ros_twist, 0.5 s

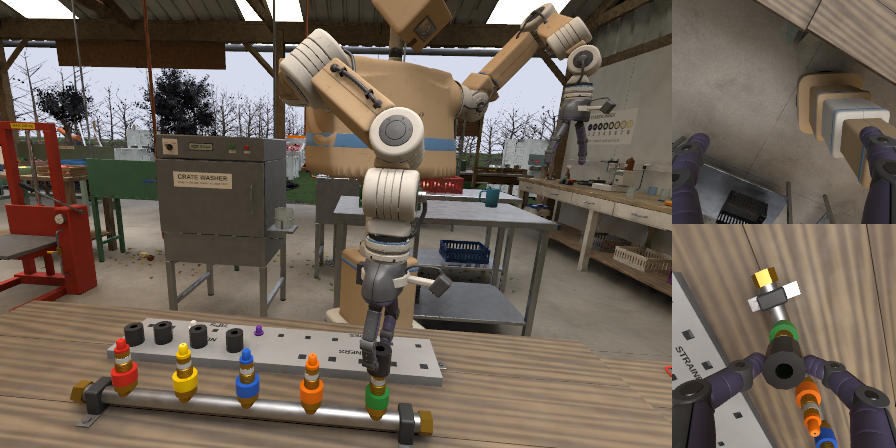R 485 -319 980, 0 0 -100, 60 -80 0, 29, tips 0 -23 146, 0 23 146. L 303 360 1260, 0 0 -100, 0 -100 0, 126, tips 0 75 146, 0 -74 147. Base. Camera 848 -580 1275, -87 44 -23, 44 90 4

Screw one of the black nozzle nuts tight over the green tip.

right_twist: {linear: {x: 0.001, y: 0.000, z: -0.040}, angular: {x: 0.00, y: 0.00, z: 0.00}}
right_gripper: {position: 0.014}
right_thumb: {thumb_x: 0.000, thumb_y: 0.000, thumb_z: 0.000}
right_index: {index_x: 0.000, index_y: 0.000, index_z: 0.000}
left_twist: {linear: {x: 0.000, y: 0.000, z: 0.000}, angular: {x: 0.00, y: 0.00, z: 0.00}}
left_gripper: {position: 0.126}
left_thumb: {thumb_x: 0.000, thumb_y: 0.000, thumb_z: 0.000}
left_index: {index_x: 0.000, index_y: 0.000, index_z: 0.000}
cmd_vel: {linear: {x: 0.000, y: 0.000}, angular: {z: 0.000}}
